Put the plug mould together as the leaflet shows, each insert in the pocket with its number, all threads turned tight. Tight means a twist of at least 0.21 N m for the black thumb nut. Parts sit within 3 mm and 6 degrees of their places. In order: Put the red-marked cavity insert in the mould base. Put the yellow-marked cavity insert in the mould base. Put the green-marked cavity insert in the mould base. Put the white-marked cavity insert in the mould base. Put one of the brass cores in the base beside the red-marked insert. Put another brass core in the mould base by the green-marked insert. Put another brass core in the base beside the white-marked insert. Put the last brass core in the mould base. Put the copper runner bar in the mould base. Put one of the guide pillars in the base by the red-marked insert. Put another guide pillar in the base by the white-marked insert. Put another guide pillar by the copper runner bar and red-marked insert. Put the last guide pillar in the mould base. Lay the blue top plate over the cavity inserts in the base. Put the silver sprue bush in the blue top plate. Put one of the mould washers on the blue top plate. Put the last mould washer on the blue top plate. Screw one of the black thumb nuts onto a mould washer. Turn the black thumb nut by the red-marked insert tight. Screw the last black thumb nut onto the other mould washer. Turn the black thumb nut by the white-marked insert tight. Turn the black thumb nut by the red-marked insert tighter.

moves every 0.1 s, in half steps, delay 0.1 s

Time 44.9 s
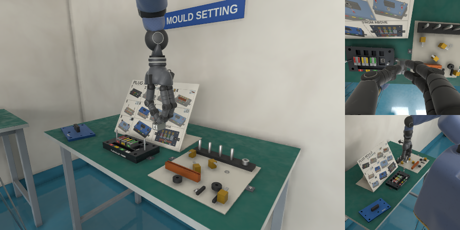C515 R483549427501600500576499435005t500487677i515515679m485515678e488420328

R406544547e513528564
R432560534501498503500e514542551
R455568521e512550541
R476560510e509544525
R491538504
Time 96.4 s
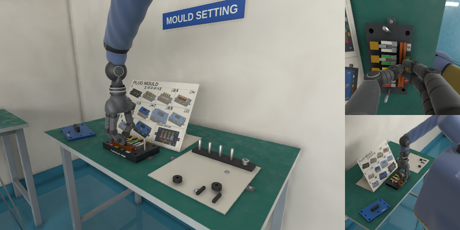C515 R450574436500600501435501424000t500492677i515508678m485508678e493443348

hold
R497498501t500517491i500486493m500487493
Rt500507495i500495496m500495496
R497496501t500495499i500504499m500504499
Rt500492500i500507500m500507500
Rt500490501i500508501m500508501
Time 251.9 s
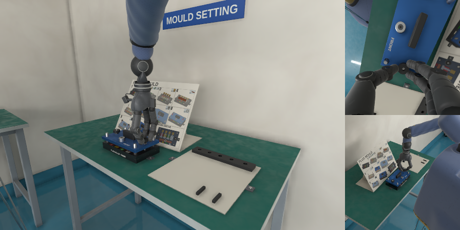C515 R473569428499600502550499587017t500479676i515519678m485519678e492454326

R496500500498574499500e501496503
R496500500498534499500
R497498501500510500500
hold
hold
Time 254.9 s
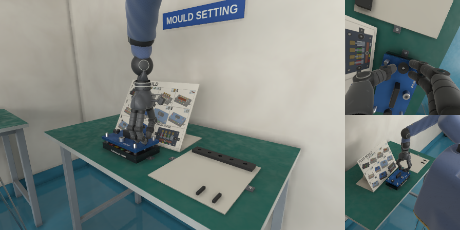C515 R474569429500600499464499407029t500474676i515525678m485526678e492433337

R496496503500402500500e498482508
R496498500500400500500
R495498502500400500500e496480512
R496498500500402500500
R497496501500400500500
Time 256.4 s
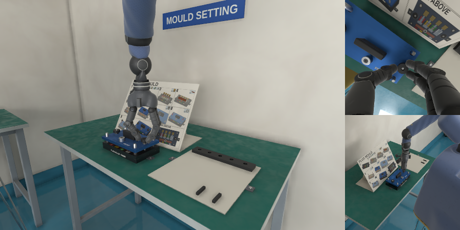C515 R473568429501600500597499477020t500476677i515517679m485520679e489420342

R497498501500596500500t500511497i500495497m500493497
R497498501500598500500i500493497m500492497
R497498501500598500500e505524487
R499498502498598499500t500509497
R497498501498598499500
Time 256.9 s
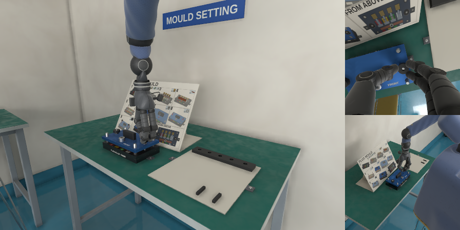C515 R474569429500600500543500410017t500479676i515517678m485519678e491426339

R497498501500598500500e504524488
R498498499500596500500
R498498499500598500500
R497498501498596499500e504522488
R497498501498596499500
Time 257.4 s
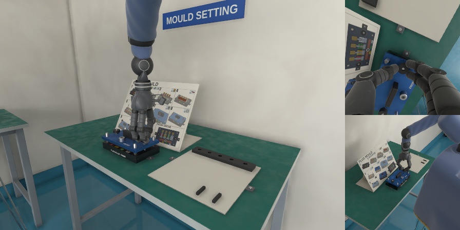C515 R474569429499600500455500411017t500479676i515517677m485519678e492432336

R497498501500596500500
R497498501500598500500e502522488
R497498501500598500500
R497498501500598500500
R497498501500598500500e501522489
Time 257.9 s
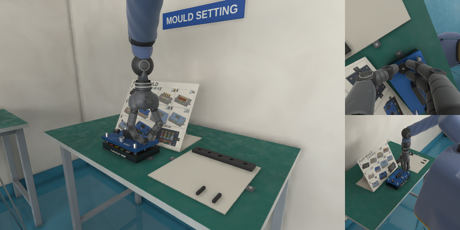C515 R474569429499600500402499480017t500479676i515517677m485519678e492437333

R497498501500596500500
R497498501500596500500
R497498501500596500500e500520491
R497498501500598500500
R497498501500596500500
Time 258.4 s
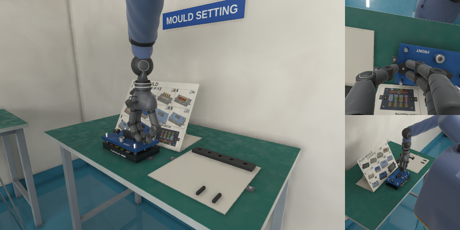C515 R474569428499600500424499565017t500479676i515517677m485519678e492443330

R497498501500596500500e500520491
R497498501500596500500
R497498501500596500500e500516491
R497498501500596500500
R497498501498598499500e501518494
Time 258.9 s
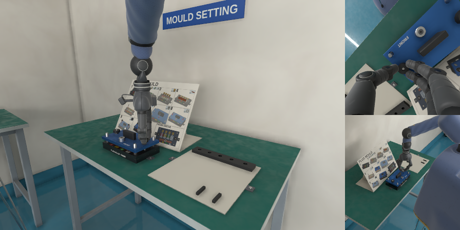C515 R473569428499600501512499599017t500479676i515517677m485519678e493448328

R497498501498598499500
R497498501500596500500e499514493
R497498501501598498500
R497498501498576499500
R498498499500536500500
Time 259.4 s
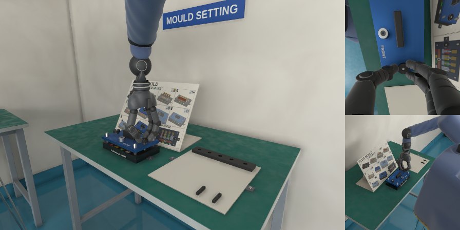C515 R473569429500600501580499560017t500479676i515517677m485519678e493451328

R498498499500508500500
hold
hold
R498498499501494498500t500505498i500497499m500496499e499486502
R498498499501484498500t500501500i500499500m500499500e499470506
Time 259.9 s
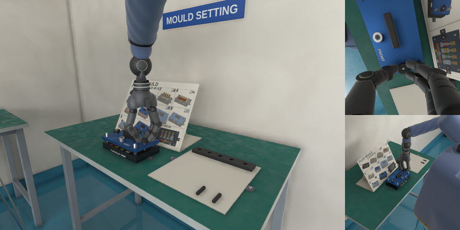C515 R473569429500600501585500553017t500479676i515517677m485519678e493452328

R498498499500458500500t500498500i500501500m500502500e499466506
R500498500500434500500t500497500i500503500m500503500
R500498500500422500500t500496500i500504500m500504500e499484502
R500498500500414500500t500496500i500504500m500504500
R500496500500406500500
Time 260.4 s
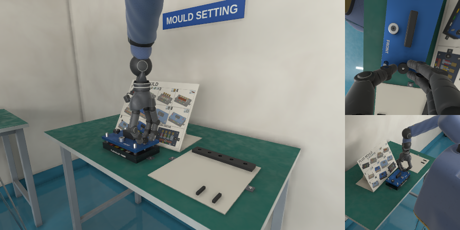C515 R473569428500600501548499587025t500475677i515521678m485523678e492445330

R498496499500404500500t500499500i500503500e499486502
R497496501500404500500
R499496502501404498500i500502500e498482508
R499498502500408500500
R499498502500412500500
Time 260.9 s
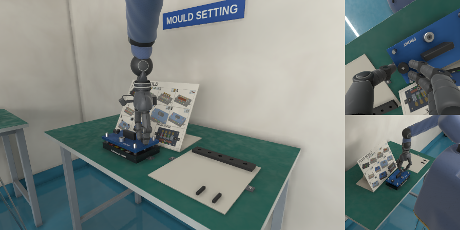C515 R474569428500600501462499592029t500473677i515525678m485525678e492440331

R499498502500410500500e501504498
R497498501500404500500
R497496501500404500500
R499496502501404498500e498482508
R499496502501402498500
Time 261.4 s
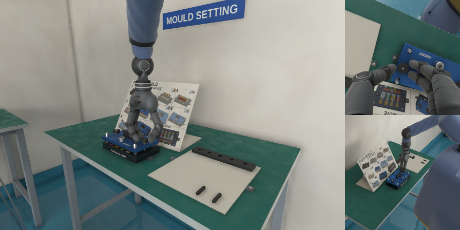C515 R474569429499600500405499530029t500473677i515525678m485525678e492438333

R496496503500404500500
R496498503500406500500e498484512
R496498503500404500500
R496496503500404500500
R496496503500402500500e498478508
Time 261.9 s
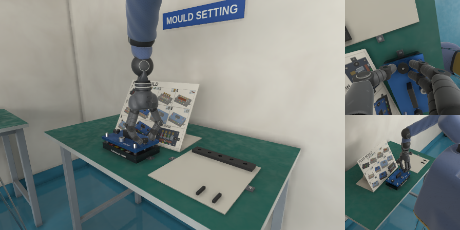C515 R474569429499600499418499443029t500473677i515525678m485525678e492433336

R497498501500404500500
R496498503500404500500
R496496503501406498500e497482510
R496496500501404498500
R496496500500402500500
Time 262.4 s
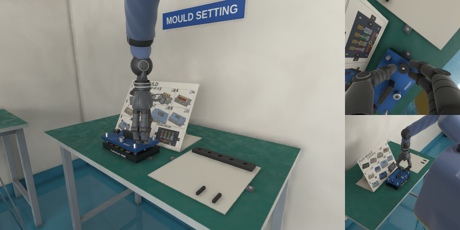C515 R474569429500600499503499400029t500473677i515525678m485525678e490426340

R496498500500404500500e496482507
R497496501500404500500
R496498500500404500500
R496498500500404500500e495480509
R498496499500402500500
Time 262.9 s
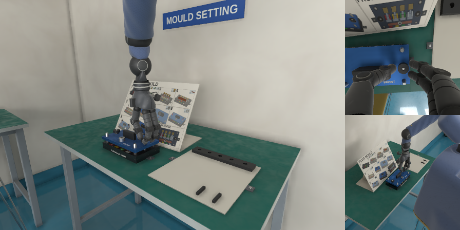C515 R473569429501600500574499433029t500473677i515525678m485525678e489421342

R498496499500404500500
R496498500500412500500t500505500i500496500m500496500
R496496500500446500500i500495500m500495500
R497496501500484500500t500505500m500495500e503512495
R497498501500502500500t500505500i500495500m500495500e508526481
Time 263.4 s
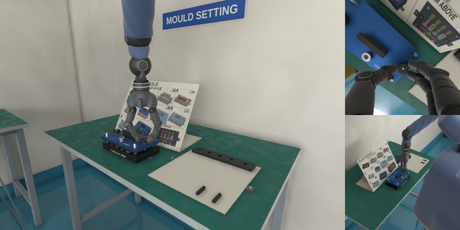C515 R473569429501600500600499496022t500477677i515522678m485522678e488416345

R498498499500512500500t500501500i500495500m500499500e508530481
R498498499500544500500i500495500
R497500501500578500500t500504499i500499500m500498499
R498498504500592500500t500508497i500498498m500495498
R499498502498596499500t500512496i500495498m500492498e506524494
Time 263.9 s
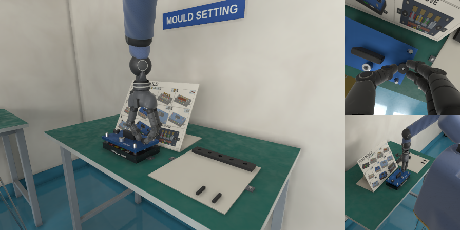C515 R473569429500600500590500457019t500478677i515519678m485520678e490423341

R499498502498596499500i500493497m500492497
R499498502500598500500t500511496e504520488
R500498500500598500500
R498498499500596500500
R498498499498596499500
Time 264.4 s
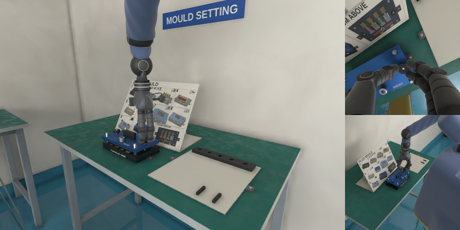C515 R474569429500600500521500402017t500479677i515518678m485519678e491428339

R498498499498596499500e504522493
R498498499500596500500
R498498499500598500500e502522488
R498498499498596499500
R496498500498596499500
